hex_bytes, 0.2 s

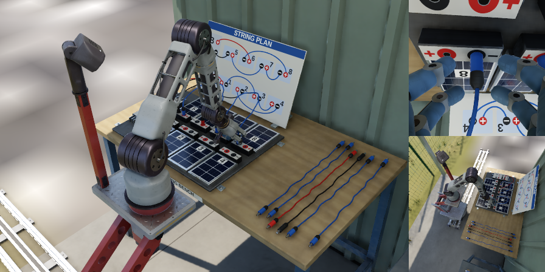R 72 1178 1632, 37 82 44, -77 0 64, 43, tips 18 -29 147, 18 30 147, -18 23 146, -18 -23 146. Camera 1267, -3 58 81, 100 6 0

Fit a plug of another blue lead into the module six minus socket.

8347F46C27F5819808A89800800800800800800800800800800800800
